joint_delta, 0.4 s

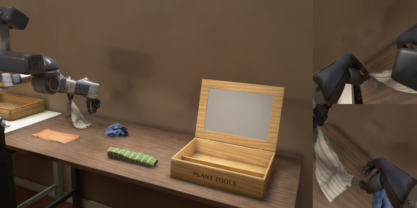R joints 0 75 -81 42 52 -59 43, 677 12 919, -7 -1 -100, 99 11 -8, 20, tips 16 30 123, 23 65 125, 7 66 124, -10 40 65, -21 39 59. L joints 34 73 -76 74 43 -64 41, 670 182 996, 9 0 -100, -100 -1 -9, 0, tips 15 -38 125, 17 -51 126, 7 -45 62, -10 -43 56, -22 -42 51. Torso joints 621. Base. Camera -999 -1355 1538, 86 45 -25, 47 -88 2

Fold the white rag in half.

R443487519403526527441507t499495502i500502501m500502501r500500501l500500501 Lt504465483i507532483m500500500r500500500l500500500
